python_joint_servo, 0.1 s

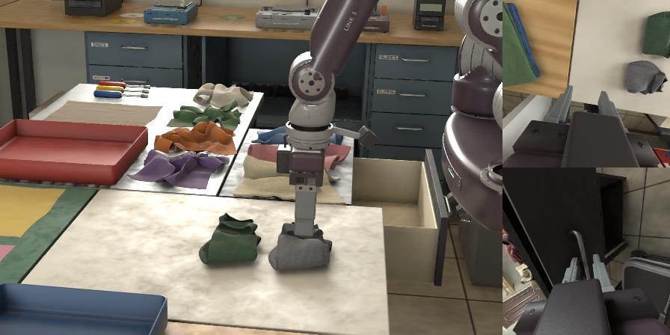R joints 119 70 31 70 55 52 -81, 43 -513 721, 74 0 -68, -68 0 -74, 27. L joints 2 29 -3 130 0 25 -2, 381 198 963, 0 0 -100, 0 -100 0, 50. Torso joints 726. Base. Camera 336 1318 1456, 11 -93 -34, -99 -12 2
right.servo_j([2.084, 1.228, 0.547, 1.227, 0.964, 0.902, -1.419])
right.gripper.move(0.027)
left.servo_j([0.033, 0.499, -0.056, 2.266, 0.004, 0.429, -0.032])
left.gripper.move(0.050)
torso.move(0.726)
base.move(0.000, 0.000, 0.000)

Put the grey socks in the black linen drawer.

right.servo_j([2.069, 1.114, 0.577, 1.316, 0.966, 0.832, -1.412])
right.gripper.move(0.031)
left.servo_j([0.032, 0.500, -0.056, 2.266, 0.004, 0.429, -0.031])
